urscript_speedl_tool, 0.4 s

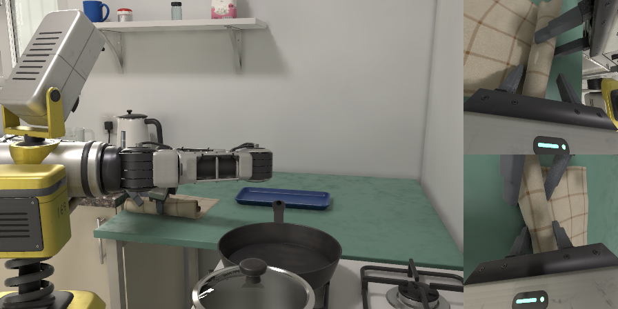R -221 448 1316, -10 82 56, 23 -53 82, 46. L -284 450 1336, 62 66 -42, -25 -34 -91, 68. Base. Camera 484, 0 21 98, 100 1 0

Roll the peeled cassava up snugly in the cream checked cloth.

speedl(in_tool([-0.001, 0.012, 0.002, 1.33, -0.02, 0.34]), a=5) # right
rq_move(189) # right
speedl(in_tool([0.003, 0.003, -0.004, 0.57, -0.02, 0.60]), a=5) # left
rq_move(97) # left
set_base([0.000, 0.000, 0.000])
